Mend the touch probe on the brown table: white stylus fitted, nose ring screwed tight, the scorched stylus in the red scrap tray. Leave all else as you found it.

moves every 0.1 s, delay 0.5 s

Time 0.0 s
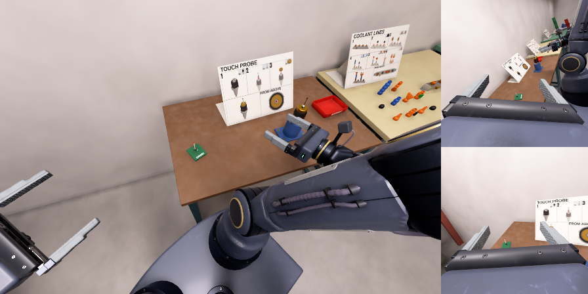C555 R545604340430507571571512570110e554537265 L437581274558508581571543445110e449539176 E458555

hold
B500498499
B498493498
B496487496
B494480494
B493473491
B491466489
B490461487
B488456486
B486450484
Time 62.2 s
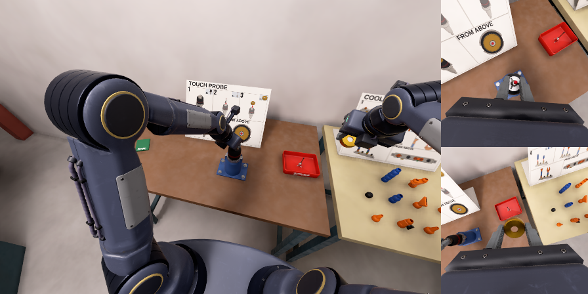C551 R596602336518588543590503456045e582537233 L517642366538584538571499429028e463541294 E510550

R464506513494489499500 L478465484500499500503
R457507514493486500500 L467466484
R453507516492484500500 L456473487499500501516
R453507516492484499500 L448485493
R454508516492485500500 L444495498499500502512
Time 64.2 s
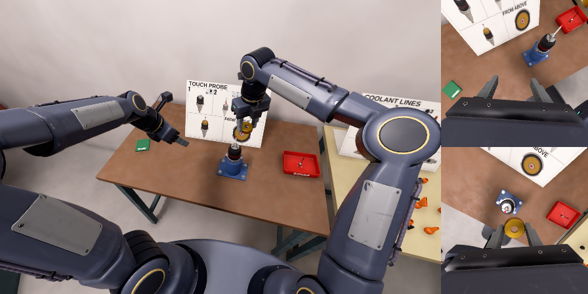C551 R522616362499600504591499542045e576562302 L465624356535587536571500430070e432537267 E510550

hold
R501499499
hold
hold
hold
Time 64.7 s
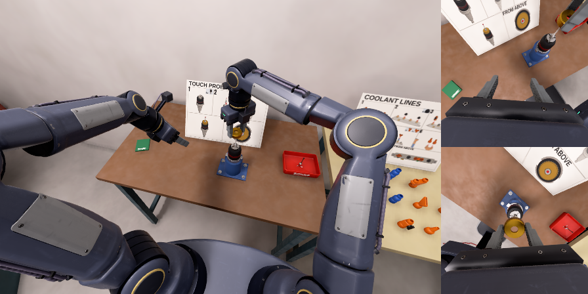C551 R516625364500600501584500554045e572568308 L465624356535587536571500430070e432537267 E510550

hold
hold
R501499499 L501499498
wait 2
R501504498500498500500 L501499499
R501510498500497500500
R501520499500495500500
R501528499500493500500
R501529499500493500500
R501524499500495500500
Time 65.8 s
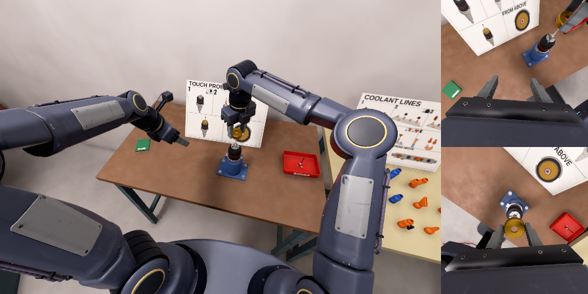C551 R517626364500600501584500554045e572568308 L465624356535587536571500430070e432537266 E510550

R500516498
R501511498
R501507499
R501506499
hold
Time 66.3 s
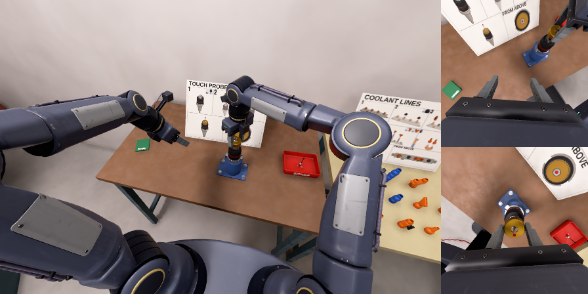C551 R517639364500600500578500562045e574572310 L465624356535587536571500430070e432537266 E510550

hold
R501500499500499500500
hold
hold
R501500499500521500500
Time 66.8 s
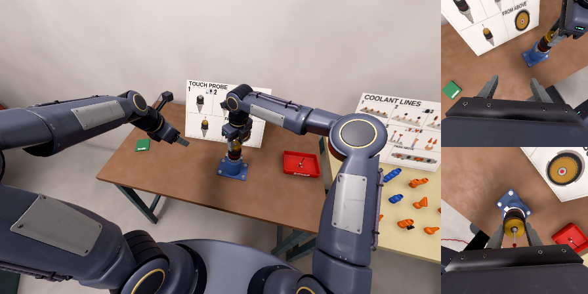C551 R517644364500600500578500563045e574574312 L465624356535587536571500430070e432537266 E510550

R501500499500542500500
R501500499500551500500
R501500499500555500500e495493497
R501500499500557500500
R501500499500555500500
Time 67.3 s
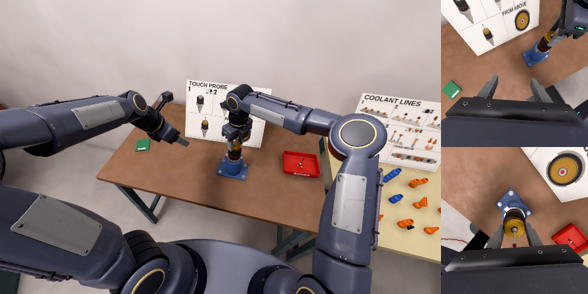C551 R517644364500600500579500561045e574575312 L465624356535587536571500430070e432537267 E510550

R501500499500556500500
R502500499500556500500
R502500499500556500500
R502500498500557500500
R502500498500556499500
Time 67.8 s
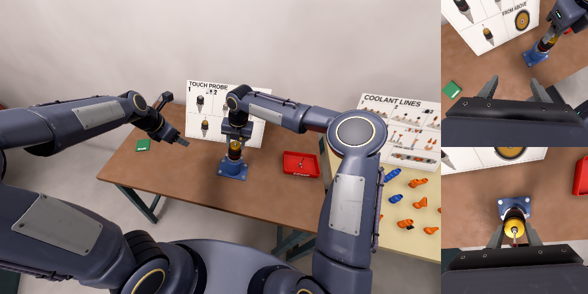C551 R517644364500600500595500467045e571570310 L465624356535587536571500430070e433537267 E510550

R502500498500556499500e491494496
R502500498500556499500
R502500498500556500500
R502500498500556500500
R502500498500556500500
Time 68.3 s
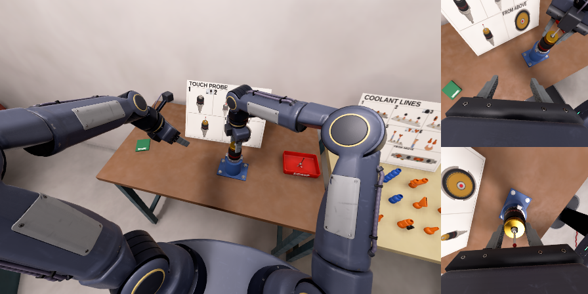C551 R517644364500600500530500405045e567565307 L465624356535587536571500430070e433537267 E510550

R502500497499556500500
R502500497499556500500
R501500497499556500500
R501500497499555500500
R501500497499555500500
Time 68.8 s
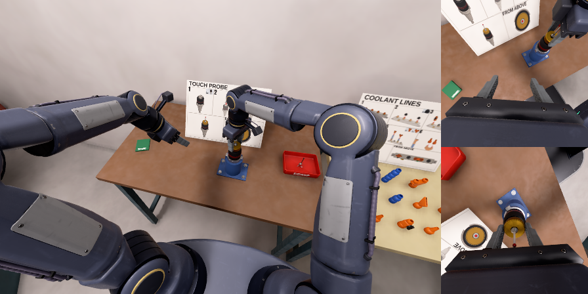C551 R517644364500600500426500433045e561561304 L465624356535587536571500430070e433537267 E510550

R501500497499557500500
R501500497500556500500
R501500497500556500500
R501500497500555500500e488499497
R501500498500556500500
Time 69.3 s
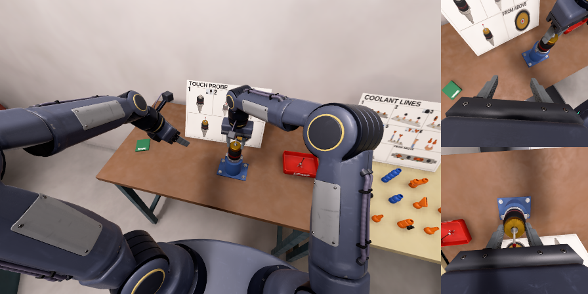C551 R517644364500600500402500519045e554558301 L465624356535587536571500430070e433537267 E510550

R500500498500556500500
R500500498500556500500
R500500498500555500500
R501500498500555500500
R501500498500554500500
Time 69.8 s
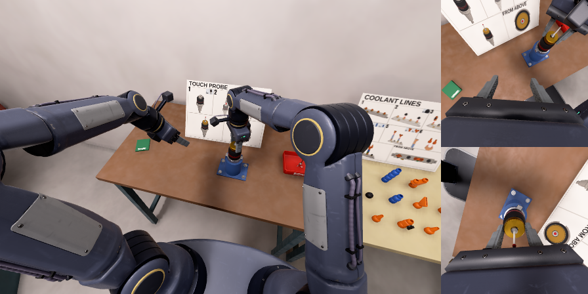C551 R517644364500600500478500598045e547556298 L465624356535587536571500430070e433537266 E510550

R501500498500548500510e479502495
R501500499500529500509
R501500499500510500500
hold
hold
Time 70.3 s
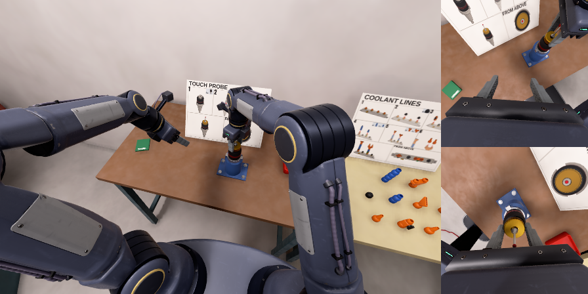C551 R517644364500600500572500569045e538555295 L465624356535587536571500430070e433537267 E510550

hold
R500499498500496500500
R501499498500479500500
R501499499500461500500
R501499500500449500500
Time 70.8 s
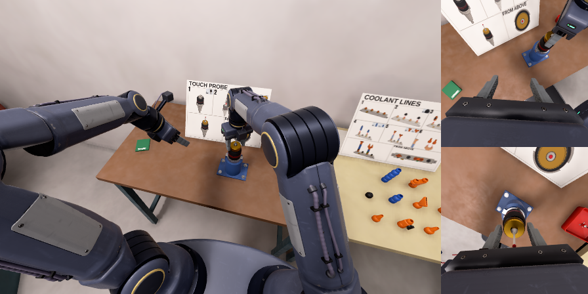C551 R517645364500600500592500539054e533555293 L465624356535587536571500430070e433537267 E510550

R501499499500446500500
R501499498500444500500
R501499499500445500500
R501499499500444500500
R500499499500445501500
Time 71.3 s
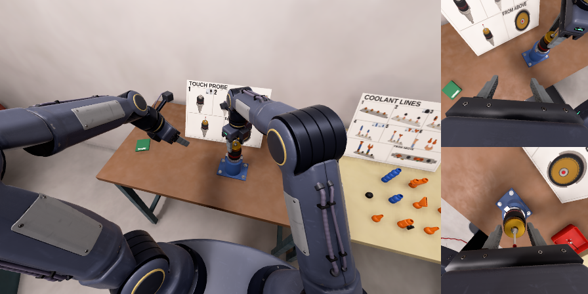C551 R517645364500600500570500571054e535555294 L465624356535587536571500430070e433537267 E510550

R500499499500444501500
R501499499500444500500
R501499499500444500500
R501500498500444500500
R501500498500443500500
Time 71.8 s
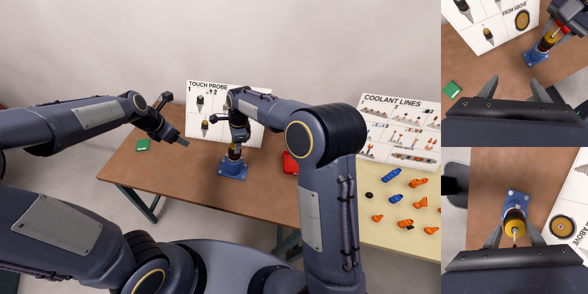C551 R517645364500600500475500597054e543555297 L465624356535587536571500430070e433537267 E510550

R500499499500444500500
R500499499500445500500
R501499499500444500500
R501499499500445500500
R501499499500445500500
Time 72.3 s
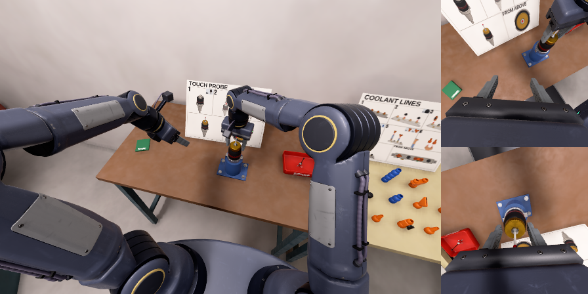C551 R517645364500600500404500526054e551557300 L465624356535587536571500430070e433537267 E510550

R501500499500445500500
R501500499500444500500
R500499499500444500500
R500499499500443500500
R501499499500444500500
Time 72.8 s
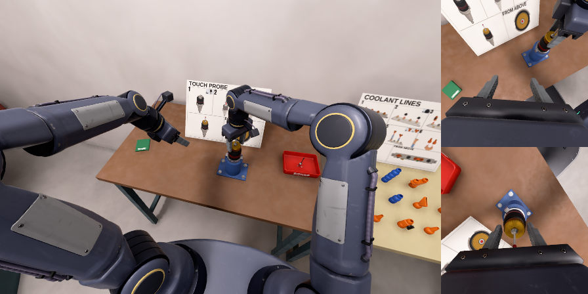C551 R517644364500600500428500430054e558560303 L465624356535587536571500430070e432537267 E510550

R501499499500445500500
R500500499500443500500
R500500499500443500500
R501499499500444501500e513511506
R501499499500445501500
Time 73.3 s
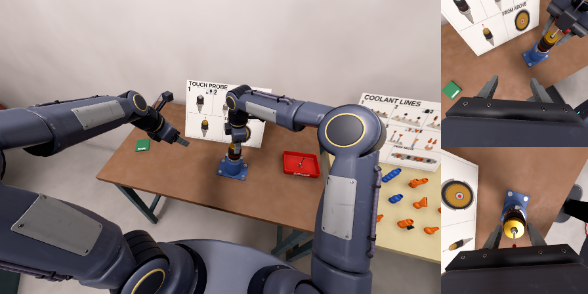C551 R517644364501600500523499403054e564563306 L465624356535587536571500430070e432537267 E510550

R501499498500443500500
R500499498501444500500
R500499499500447500500
R500500499500452500500
R501500499500471501500
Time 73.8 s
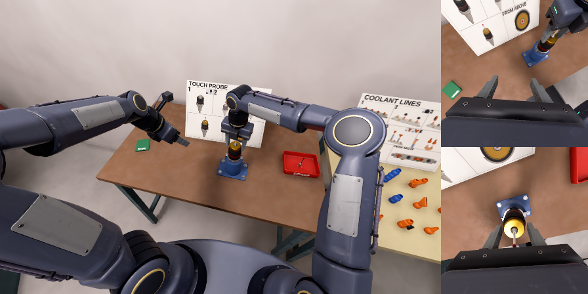C551 R517644364500600500596500471054e569568309 L465624356535587536571500430070e433537267 E510550

R501499499500490500500
hold
R500499499500500500480
hold
hold
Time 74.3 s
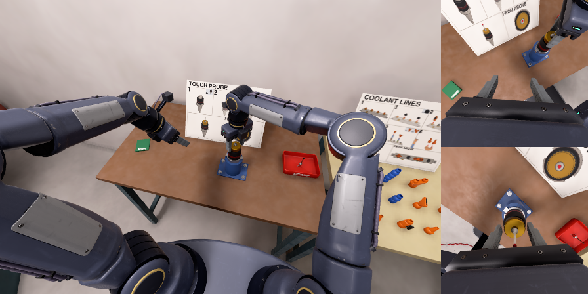C551 R517645364500600500580500560054e573573311 L465624356535587536571500430070e433537267 E510550

hold
hold
hold
hold
hold
R501500499500520500500
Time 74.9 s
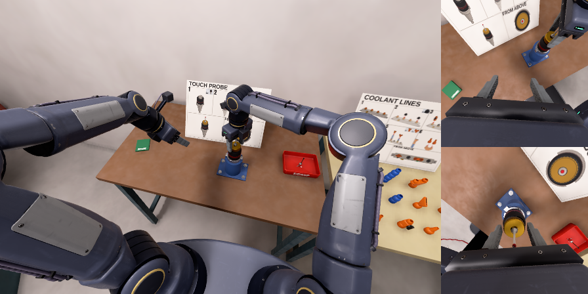C551 R517644364500600500577500563054e573573311 L465624356535587536571500430070e432537267 E510550

R501500499500541500500e497496498
R501500499500551500500
R501500499500554500500
R501500499500557500500
R501500499500556500500
R501500499500556499500
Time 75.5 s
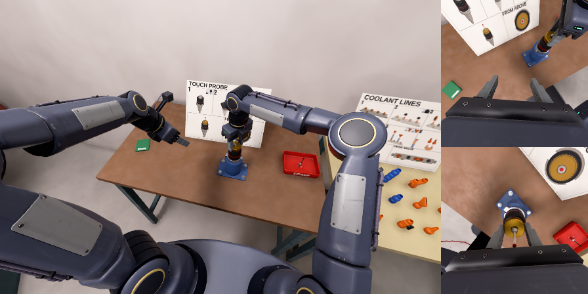C551 R517644364500600500584500554044e573573311 L465624356535587536571500430070e433537267 E510550

R502500499500557499500
R502500499500555499500
R502500498500556499500
R502500498500556499500e492494496
R502500498500555500500
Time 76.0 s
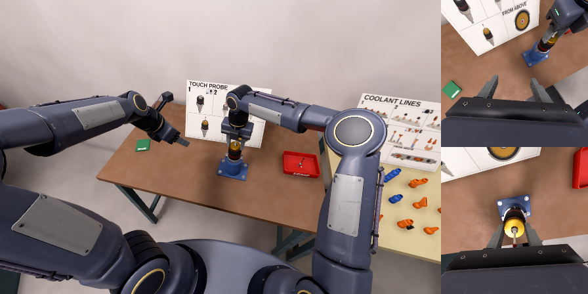C551 R517645364500600500591500459044e569568309 L465624356535587536571500430070e433537267 E510550

R502500498500555500500
R502500498500556499500
R502500498499557499500
R502500497499556500500
R502500497500557500500
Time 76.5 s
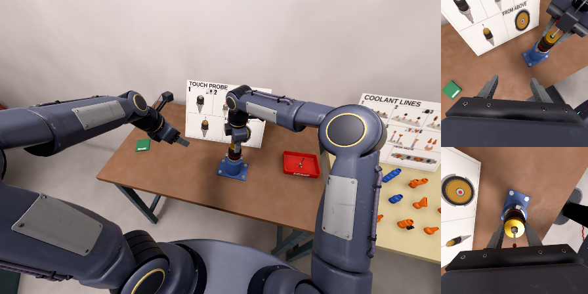C551 R517645364500600500510500400044e564563306 L465624356535587536571500430070e433537267 E510550

R502500497500555500500
R501500497499555500500
R501500497499556500500
R501500497499556500500
R501500497500556500500
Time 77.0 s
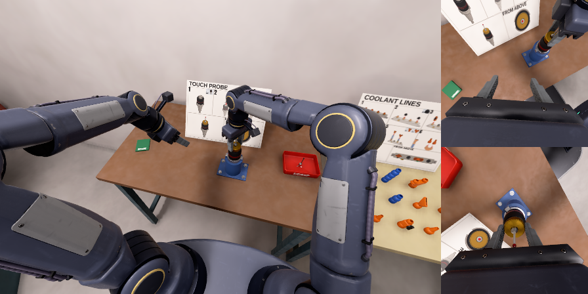C551 R517645364500600500419500441044e558560303 L465624356535587536571500430070e433537267 E510550

R501500497500557500500
R501500497500556500500
R501500498500555500500
R500500498500555500500
R500500498500556500500
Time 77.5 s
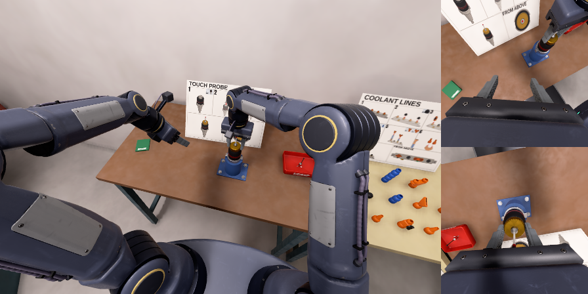C551 R517645364500600500408500539044e551557299 L465624356535587536571500430070e433537267 E510550

R500500498500557500500
R501500498500556500500
R501500498500555500500e487502496
R501500498500553500500
R501500498500546500510
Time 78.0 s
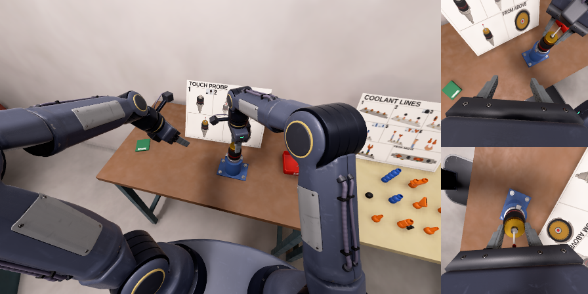C551 R517645364500600500487500599044e543555297 L465624356535587536571500430070e433537267 E510550

R501499499500529500500e486502498
hold
hold
hold
hold
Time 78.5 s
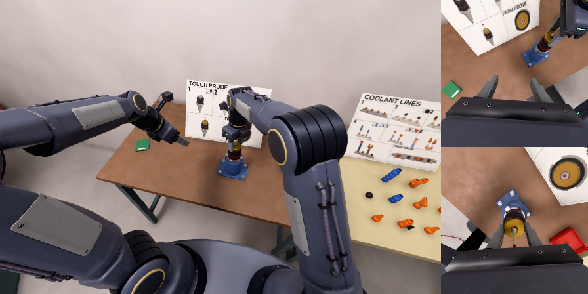C551 R517644364500600500579500562044e535555294 L465624356535587535571500430070e433537267 E510550

R500499499500498500500
R500500498500488500500
R501500498500475500500
R501499499500461500500
R501499499500451500500
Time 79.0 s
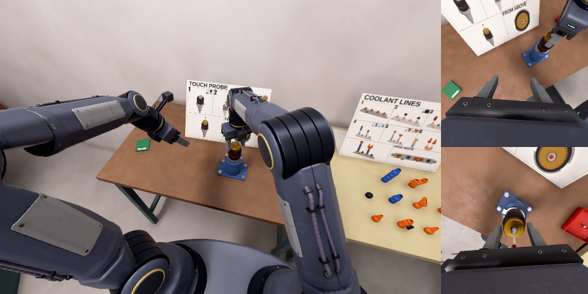C551 R517645364500600500592500540054e531556293 L465624356535587536571500430070e433537267 E510550

R501499499500445500500
R501499499500444500500
R501499499500445501500
R500499499500444501500
R501499499500444500500
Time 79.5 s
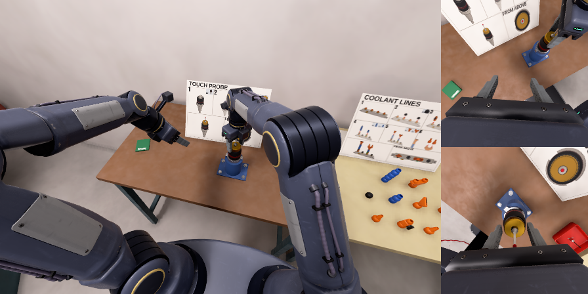C551 R517645364500600500573500569054e534555294 L465624356535587536571500430070e433537267 E510550

R501499499500444500500
R501500499500445500500
R500500498500445500500
R500500498500444500500
R501499499500444500500
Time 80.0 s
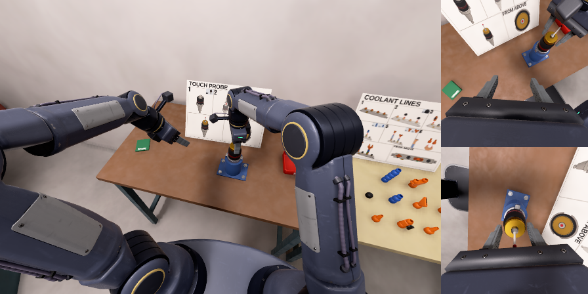C551 R517645364500600500479500598054e543555297 L465624356535587536571500430070e433537267 E510550

R501499499500445500500
R501499499500444500500
R501500499500444500500
R501500499500444500500
R500499498500444500500
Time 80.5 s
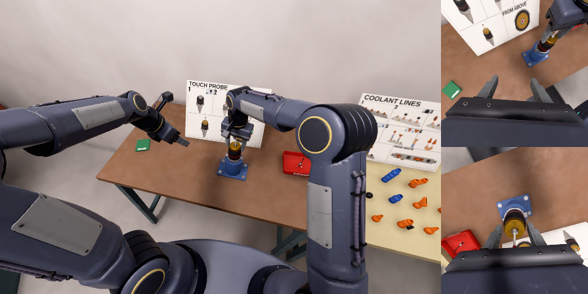C551 R517645364500600500405500530054e551557300 L465624356535587536571500430070e433537267 E510550

R500499498500444500500
R501500499500445500500
R501500499500444500500
R501499499500444500500
R500499499500443500500e513511507
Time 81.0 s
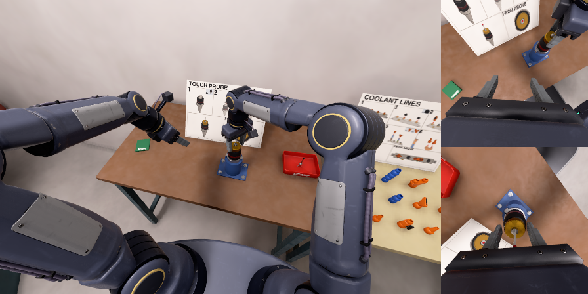C551 R517645364500600500425500434054e557559302 L465624356535587536571500430070e433537267 E510550

R500499499500445500500
R501500499500444500500
R501499499500444500500
R500499499500443500500
R500499499500445500500
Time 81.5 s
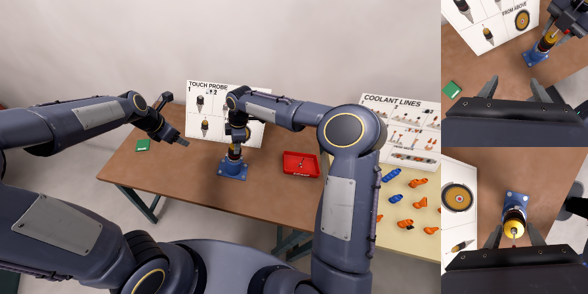C551 R517645364500600500509500400054e564563305 L465624356535587536571500430070e433537267 E510550

R501500499500447500500
R501500499500454501500
R500499499500467501500
R500499498500483500500
hold
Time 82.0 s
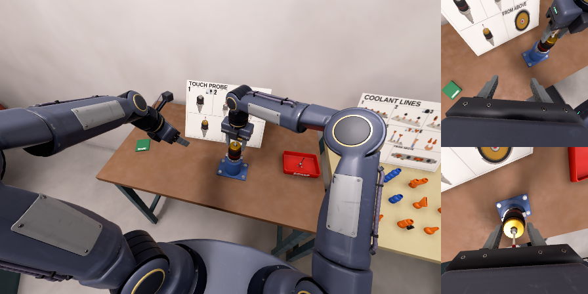C551 R517645364500600500595500468054e569568308 L465624356535587536571500430070e432537267 E510550

hold
R501500499500500500480
hold
hold
R500499499
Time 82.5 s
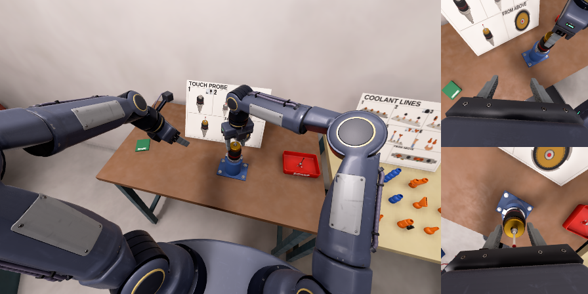C551 R517645364500600500593500537054e572571310 L465624356535587536571500430070e432537267 E510550

hold
hold
hold
hold
R501499499501520500500
R501499499501541500500
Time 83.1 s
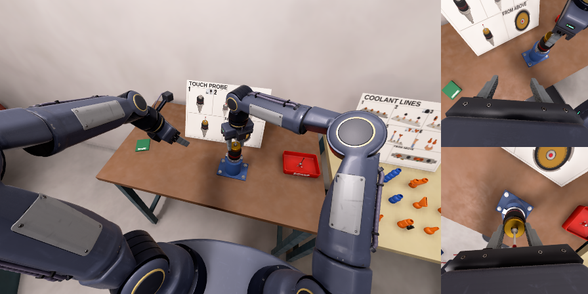C551 R517645364500600500593500537044e572571310 L465624356535587536571500430070e433537267 E510550

R501499499500551500500e494494497
R501499499500555500500
R501499499500556500500
R502499499500556500500
R502499499500556499500
R502499499500555499500
R502499499500556499500
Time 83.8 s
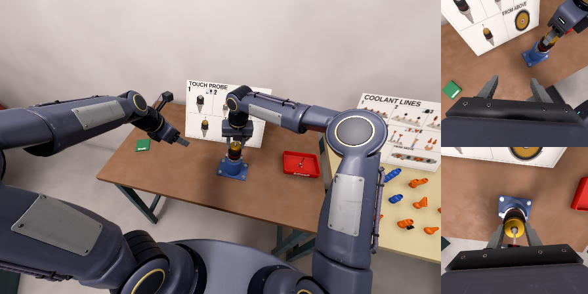C551 R517645364500600500599500490044e570569309 L465624356535587536571500430070e433537267 E510550

R502499498500556500500
R503499498500556500500
R503499498500556499500
R502499498499556499500
R502499498499556500500e490496497
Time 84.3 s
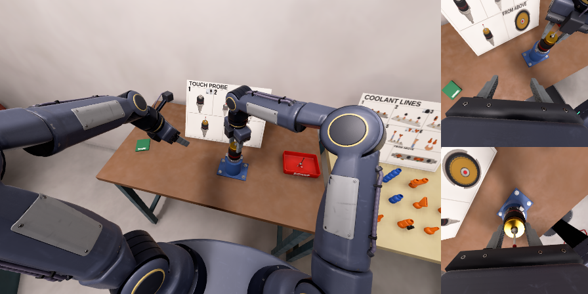C551 R517645364500600500551500414044e565564306 L465624356535587536571500430070e433537267 E510550

R502499497500556500500
R502499497500555500500
R502499497499556500500
R501499497499556500500
R501499497499557500500
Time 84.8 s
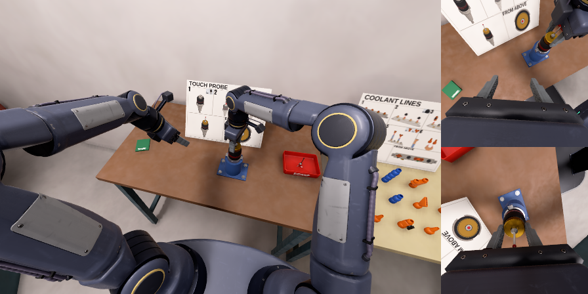C551 R517645364500600500443500418044e559560303 L465624356535587536571500430070e433537266 E510550

R501499497499555500500
R501499497500556500500
R501499497500555500500
R500499497500556500500
R500499497499555500500
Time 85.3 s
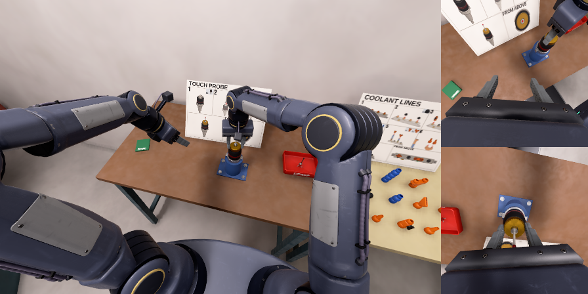C551 R517645364500600500400500508044e553557300 L465624356535587536571500430070e433537266 E510550

R500499498500553500500
R500499498500547500500
R500499498500533500500
R500499498500520500500
R500499498500515500500
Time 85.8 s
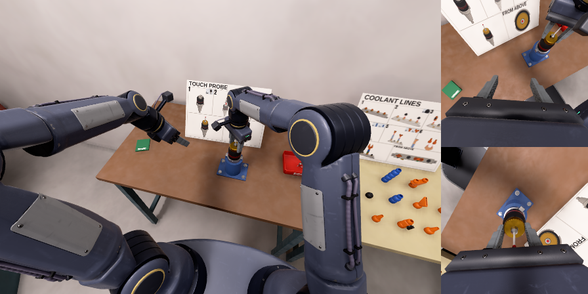C551 R517645364500600500456500590044e545555297 L465624356535587536571500430070e432537266 E510550

R500499498500517500500
R500499498500517500500
R500499499500517500500
R500499499500518500500
R500499499500518500500
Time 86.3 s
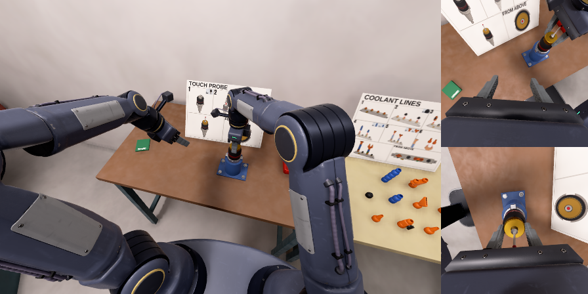C551 R517645364500600500524500597044e538555295 L465624356535587536571500430070e433537267 E510550

R501499499500513500500
R501499499500509500500
R501499499500500500500
hold
hold
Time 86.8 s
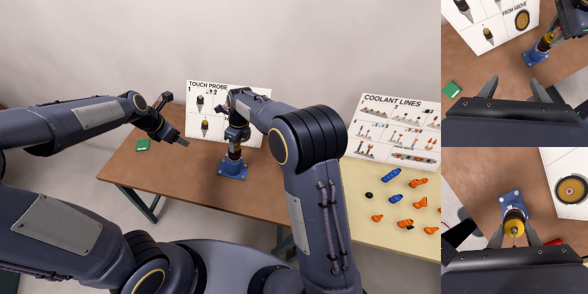C551 R517645364500600500552500585044e535555294 L465624356535587536571500430070e432537267 E510550

hold
hold
R501499499500500500516
hold
hold
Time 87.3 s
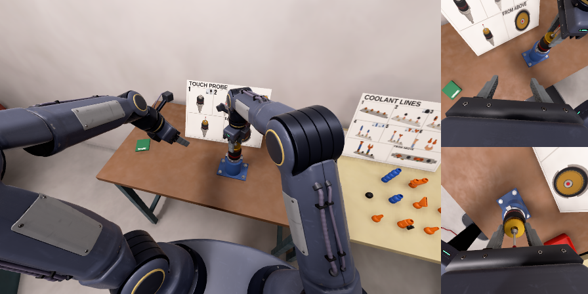C551 R517645364500600500563500578044e535556294 L465624356535587536571500430070e433537267 E510550

hold
R501499499500500500503
R500495499500499500500
R500488498500498500504
R501474498501498500500
R501461499501497500504
R503451500501495500500
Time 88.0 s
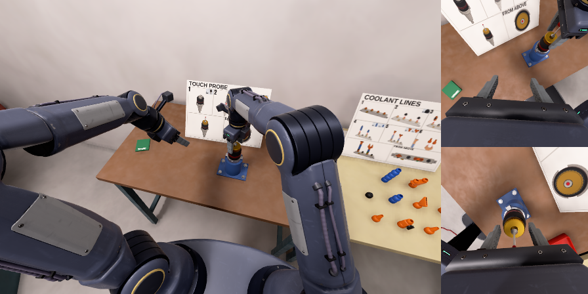C551 R517645364500600500563500578061e535556294 L465624356535587536571500430070e433537267 E510550

R508448502502495500500
R521452507508497500500
R535461513514498501500
R544469517517499501500
R548473519519500501500
